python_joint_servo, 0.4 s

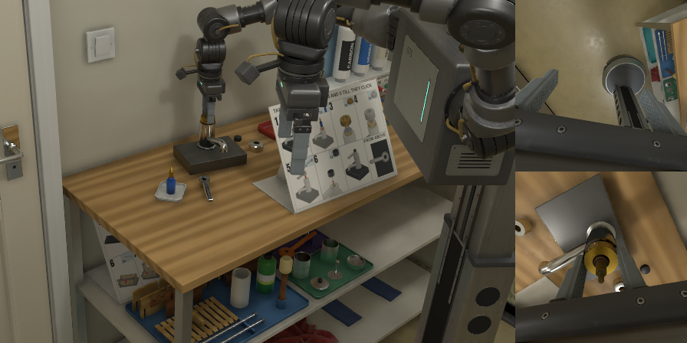R joints 85 56 -103 66 -73 4 90, 533 -554 961, 0 0 -100, 19 -98 0, 41. L joints -26 147 35 90 -84 49 123, 481 411 1371, 0 0 -100, 0 -100 0, 110. Torso joints 856. Base. Camera 693 1381 1890, -14 -86 -50, -99 12 8
right.servo_j([1.482, 0.971, -1.802, 1.148, -1.271, 0.075, 1.573])
right.gripper.move(0.041)
left.servo_j([-0.448, 2.559, 0.603, 1.563, -1.464, 0.853, 2.141])
left.gripper.move(0.110)
torso.move(0.856)
base.move(0.000, 0.000, 0.000)

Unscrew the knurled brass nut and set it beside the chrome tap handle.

right.servo_j([1.528, 0.965, -1.899, 1.163, -1.223, 0.118, 0.880])
right.gripper.move(0.031)
left.servo_j([-0.448, 2.560, 0.603, 1.562, -1.464, 0.854, 2.141])
